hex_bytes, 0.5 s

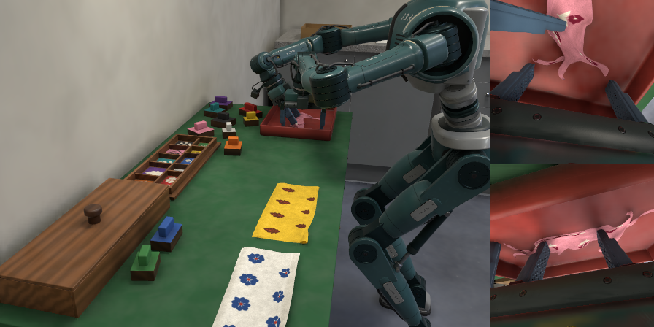R 166 468 1475, 53 84 -13, 24 0 97, 71. L 178 472 1365, 0 100 1, 98 0 -20, 107. Base. Camera 490, 0 40 92, 100 0 0

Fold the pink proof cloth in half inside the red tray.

7397EE69A81888A81D60D84280069E7FF800813120800800800
